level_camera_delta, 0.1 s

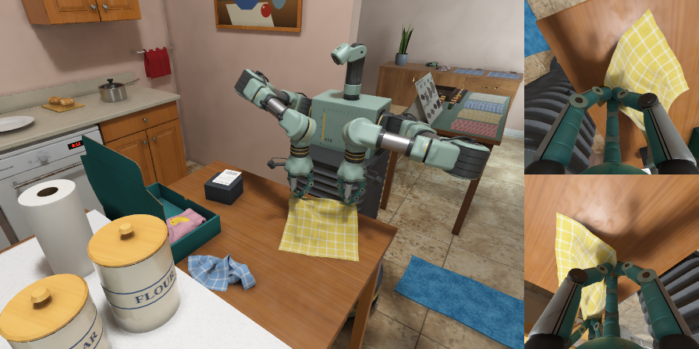R 112 578 878, 0 100 -1, 45 1 89, 2, tips 0 -6 147, 7 7 146, -9 6 145. L 275 579 837, 0 100 0, -40 0 -92, 0, tips 0 9 147, 6 -4 146, -8 -3 147. Base. Camera 710, -1 50 87, 100 1 0

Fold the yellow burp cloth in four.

R508465528501516500537t500530478i467478467m534480470 L499464503500500500543t500469478i465521465m537520465 B500500500
